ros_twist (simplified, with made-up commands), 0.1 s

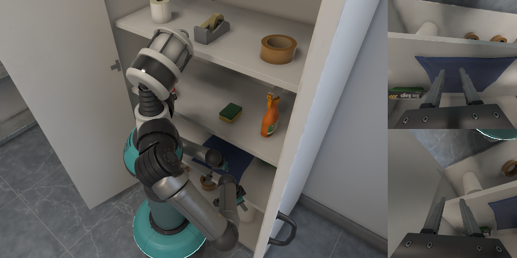R 329 -31 62, 36 10 -93, -27 96 0, 36. L 282 189 50, 28 40 -87, -83 56 -1, 36. Camera 94 -660 1170, 4 72 -70, 99 -10 -4

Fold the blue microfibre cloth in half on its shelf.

right_twist: {linear: {x: 0.002, y: 0.168, z: 0.004}, angular: {x: 0.04, y: -0.14, z: -0.11}}
right_gripper: {position: 0.035}
left_twist: {linear: {x: -0.141, y: 0.114, z: 0.016}, angular: {x: -0.22, y: 0.18, z: 0.56}}
left_gripper: {position: 0.036}
